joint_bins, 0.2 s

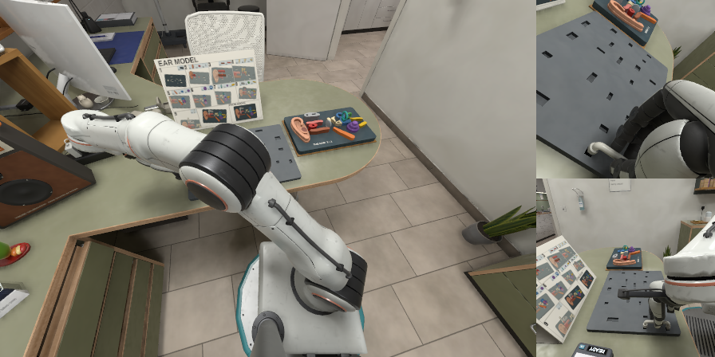R joints -64 36 72 -68 127 97, 398 451 54, 0 0 -100, 23 -97 0, 6, tips 21 54 177, 33 81 178, 9 81 177, -14 57 87, -30 57 78. Torso joints 297. Camera 12 159 601, 56 0 -83, 0 -100 0

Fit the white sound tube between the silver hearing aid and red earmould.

129 124 124 119 140 116 0 128 128 128 128 128 128 128 128 128 128 129 126 127 129 126 128
